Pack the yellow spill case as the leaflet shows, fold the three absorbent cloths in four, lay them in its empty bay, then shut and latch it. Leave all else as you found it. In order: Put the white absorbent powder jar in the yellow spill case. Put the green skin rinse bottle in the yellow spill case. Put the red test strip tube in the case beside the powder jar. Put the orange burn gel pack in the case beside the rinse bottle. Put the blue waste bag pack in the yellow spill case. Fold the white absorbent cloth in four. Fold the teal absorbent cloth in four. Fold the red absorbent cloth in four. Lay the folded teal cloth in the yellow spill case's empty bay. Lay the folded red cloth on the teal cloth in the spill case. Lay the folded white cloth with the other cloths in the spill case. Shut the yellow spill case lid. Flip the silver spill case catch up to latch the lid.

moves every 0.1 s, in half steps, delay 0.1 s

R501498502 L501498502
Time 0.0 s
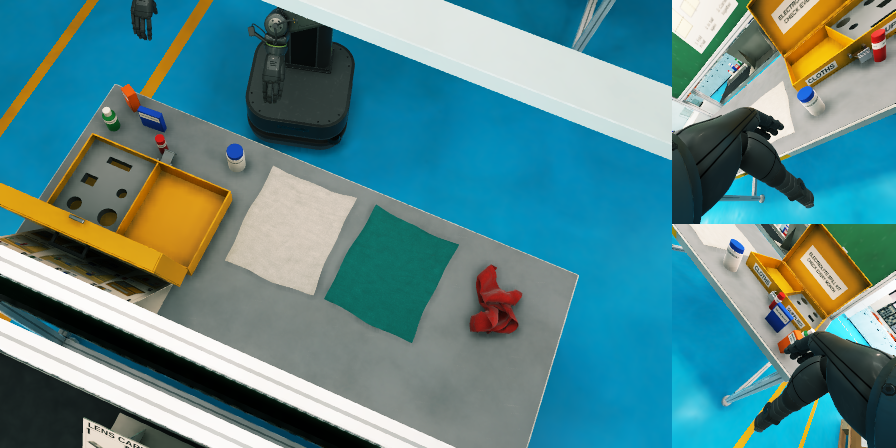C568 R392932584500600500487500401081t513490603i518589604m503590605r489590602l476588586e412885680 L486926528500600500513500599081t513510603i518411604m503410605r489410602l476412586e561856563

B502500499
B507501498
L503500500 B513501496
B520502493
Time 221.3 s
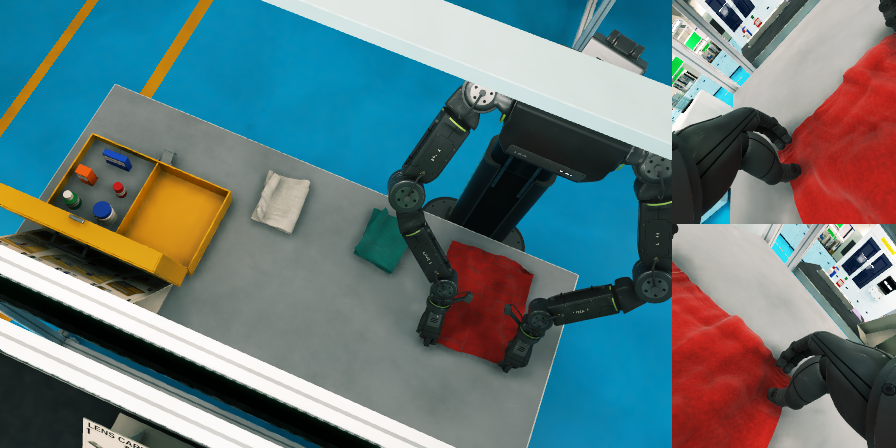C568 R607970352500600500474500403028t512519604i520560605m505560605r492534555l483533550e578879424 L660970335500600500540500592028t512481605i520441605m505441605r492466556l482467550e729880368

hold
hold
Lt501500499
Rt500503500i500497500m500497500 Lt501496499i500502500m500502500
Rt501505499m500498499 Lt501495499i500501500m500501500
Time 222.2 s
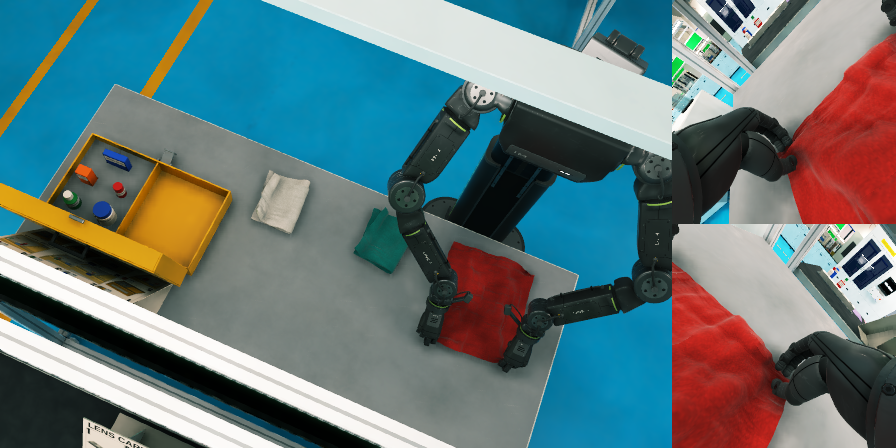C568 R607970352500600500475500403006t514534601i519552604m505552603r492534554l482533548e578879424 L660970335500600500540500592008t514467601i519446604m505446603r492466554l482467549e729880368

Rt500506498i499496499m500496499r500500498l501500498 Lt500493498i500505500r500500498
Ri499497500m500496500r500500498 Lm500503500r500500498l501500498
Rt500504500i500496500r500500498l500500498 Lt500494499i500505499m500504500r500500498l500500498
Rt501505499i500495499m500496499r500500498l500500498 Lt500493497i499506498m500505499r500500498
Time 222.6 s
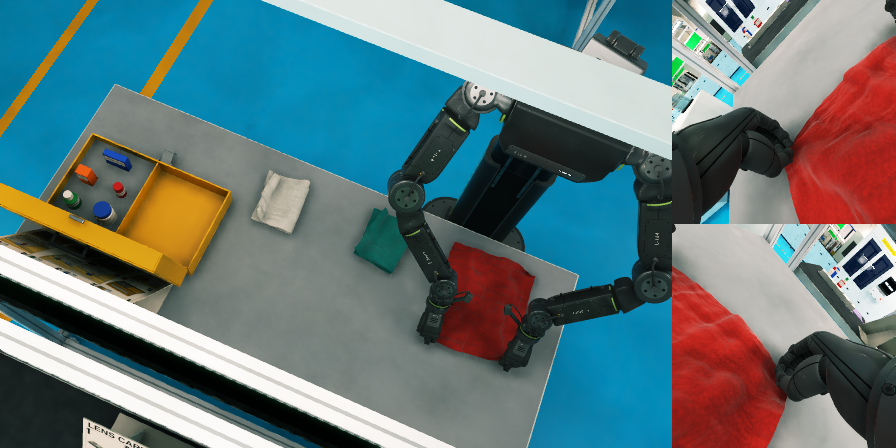C568 R607970352500600500475500403000t514540599i519548603m505547602r492533551l483533546e578879424 L660970335500600500540500592000t514461600i519450604m505451602r492466552l483467547e729880368

Ri500494499m500496499r500500498 Lt500493497i499507498m500505499r500500498l500500498
Rt501507497i499493498m500495498r500501498l500501498 Lt500492497m500505498r500500498
Lr500500498l500499498
Rt501508497m499496499 Lt501491497i499507498m500505498r500499498
Ri499493498r499501499l500501499 Li499508498
Ll500499499
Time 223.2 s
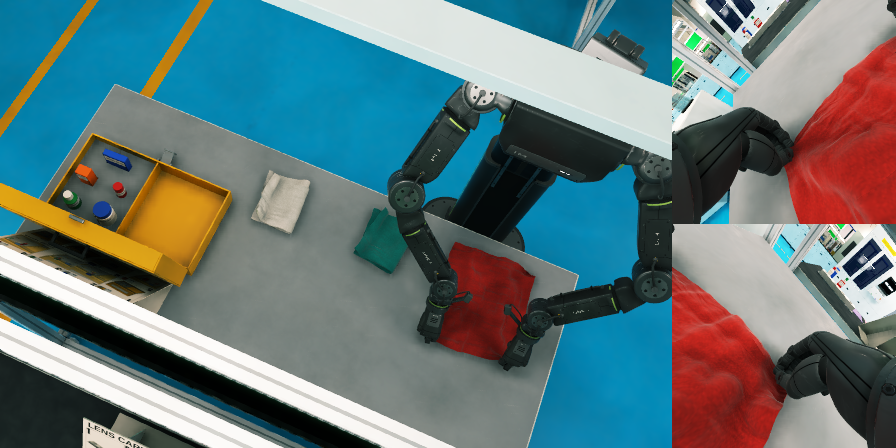C568 R607970352500600500475500403000t514542600i519547604m505543602r492534548l482534543e578879424 L660970335500600500540500592000t514461601i519450604m505453603r492466548l482466544e729880368

Rt501508497m500496499 Lt501490496m500506498r499499499
Rt499491504i500500501m501503503r500499508l500498507 Li499509497
R501500502t499483504i500508501m501511503l501498507 L501502502t500492497i499507498m500505498r500499500
R501496502i500510501 L501500502t499501500i499503499m500500499r500501502l500500502
R501492502498500501500t499490502m500507501r500500502 L503494503497498500500t499512502i500496500m500494501r500501504l501502504
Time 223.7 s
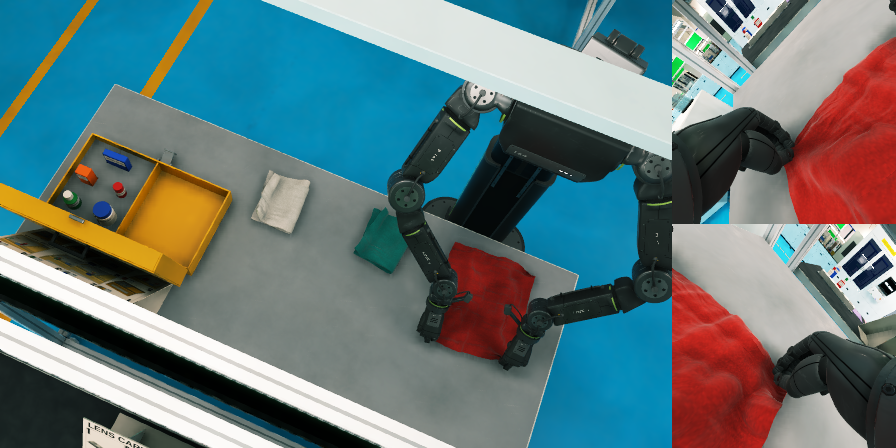C568 R607970352500600500475500403000t514536603i519547605m505546604r492533553l482533548e578879424 L660970335500600500540500592000t514461601i520451605m505453604r491465547l482465543e729880368

R502484506494500502500t499491500i500513500m500510500l500500501 L503486507494498502500t498520503i500490500m500487501r500501507l500501504
R505474509491500502500t500495500i500506500m500505500e482494509 L503474510493500503500t499516503i501494501m500493502
R505466516488500502500t500493500i500505500m500507500e477492513 L506466513488500504500t499513502i500492501m500491501r500500504l500500501
R505466516488500502500i500501500e477492513 L505464516488500504500l500500501
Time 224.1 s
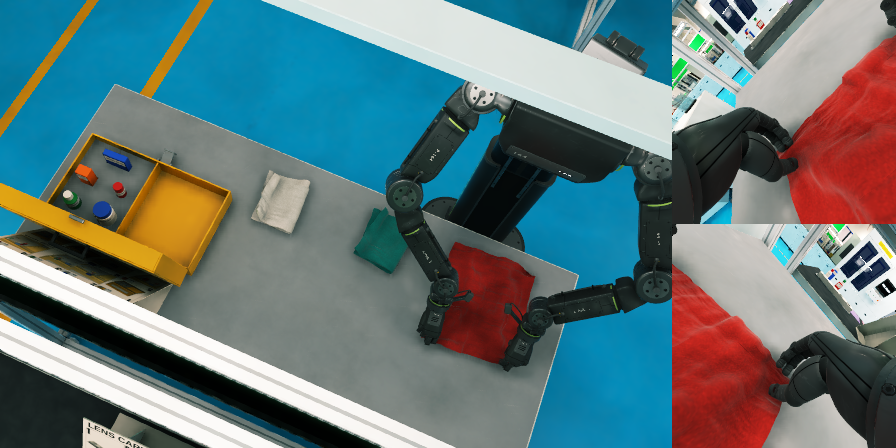C568 R607968353499600498475498403024t512522604i520560605m505557605r492534555l482533550e576879425 L660968336499600498540502592020t513476604i520444605m505444605r492466554l482466547e731880369

R505470516490500503500i501500500 L505470516t500503500m500496500l500500501
R503478510i500499500 L504478512494500502500l500500501
R502486506496500501500 Ll500500501
hold
